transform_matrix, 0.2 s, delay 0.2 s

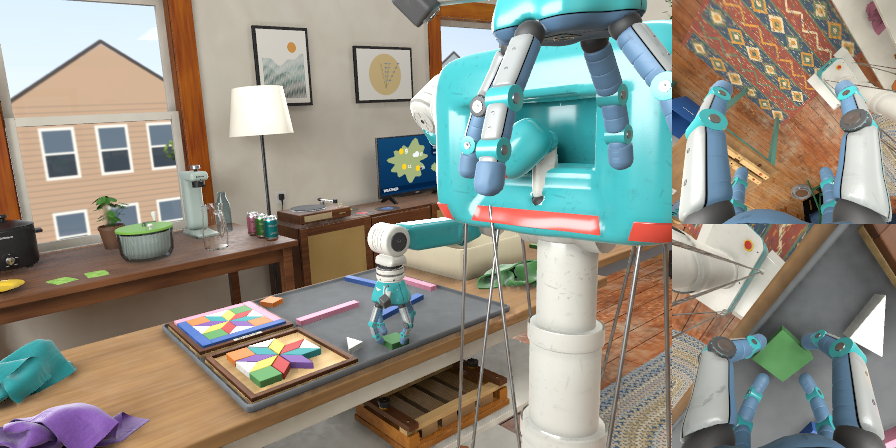R 84 -333 27, 0 0 -100, -10 -99 0, 53, tips 0 -33 123, 33 0 123, 0 33 123, -33 0 123. L 497 292 448, 0 1 -100, -1 -100 -1, 126, tips 0 73 123, 73 0 123, 0 -73 123, -73 0 123. Base. Camera 804 466 479, -58 -79 -18, -80 60 -7
right matrix: 0.995 -0.100 0.003 0.084 -0.100 -0.995 -0.001 -0.333 0.003 0.001 -1.000 0.027; gripper: 0.053; thumb: 0.000 -0.033 0.123; index: 0.033 0.000 0.123; middle: 0.000 0.033 0.123; ring: -0.033 0.000 0.123
left matrix: 1.000 -0.011 0.005 0.497 -0.011 -1.000 0.009 0.292 0.005 -0.009 -1.000 0.448; gripper: 0.126; thumb: 0.000 0.073 0.123; index: 0.073 0.000 0.123; middle: 0.000 -0.073 0.123; ring: -0.073 0.000 0.123
base: 0.000 0.000 0.000

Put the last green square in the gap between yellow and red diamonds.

right matrix: 0.995 -0.100 0.003 0.085 -0.100 -0.995 -0.001 -0.342 0.003 0.001 -1.000 0.024; gripper: 0.054; index: 0.034 0.000 0.123
left matrix: 1.000 -0.010 0.005 0.497 -0.010 -1.000 0.009 0.292 0.005 -0.009 -1.000 0.448
